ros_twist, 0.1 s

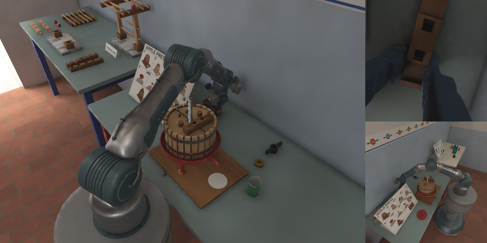R 702 332 20, 15 19 -97, 99 -5 14, 27. Base. Camera -48 -474 904, 41 63 -66, 83 -56 -2

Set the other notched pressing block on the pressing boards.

twist: {linear: {x: -0.030, y: -0.011, z: 0.076}, angular: {x: 0.00, y: 0.00, z: 0.00}}
gripper: {position: 0.001}
cmd_vel: {linear: {x: 0.000, y: 0.000}, angular: {z: 0.00}}
